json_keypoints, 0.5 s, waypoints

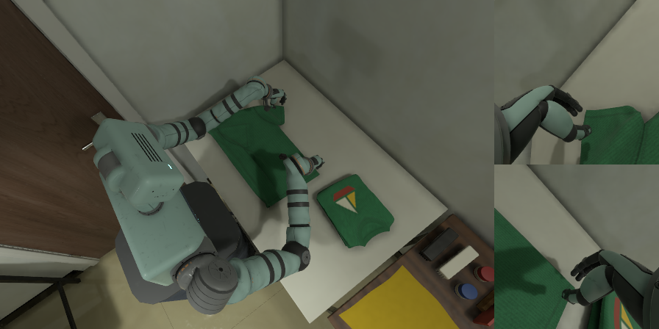R 553 -40 826, 1 -1 -100, 100 1 1, 26, tips 13 20 104, 18 59 105, 3 59 106. L 622 292 831, 0 0 -100, -100 -2 0, 27, tips 13 -19 104, 17 -59 105, 4 -60 105. Base. Camera 207 -332 1859, 12 40 -91, 84 -53 -12
{"right": {"points": [552.3, -39.1, 945.7, 529.8, -40.0, 825.5, 576.3, -39.6, 825.8], "thumb": [12.6, 19.9, 104.5], "index": [17.6, 58.8, 105.4], "middle": [3.4, 59.2, 105.5]}, "left": {"points": [622.3, 292.1, 951.3, 598.3, 291.8, 831.4, 645.3, 292.6, 831.2], "thumb": [12.7, -19.4, 104.2], "index": [17.4, -58.6, 105.5], "middle": [3.6, -59.5, 104.7]}, "base": [0.0, 0.0, 0.000]}

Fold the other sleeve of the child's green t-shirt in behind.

{"right": {"points": [552.6, -40.1, 914.1, 529.1, -40.2, 794.2, 576.0, -39.4, 794.1], "thumb": [12.5, 20.1, 104.4], "index": [17.7, 58.6, 105.7], "middle": [3.4, 59.2, 105.6]}, "left": {"points": [621.2, 289.9, 913.7, 597.3, 289.6, 793.8, 644.2, 290.4, 793.6], "thumb": [13.0, -18.8, 104.0]}, "base": [0.1, 0.1, 0.000]}
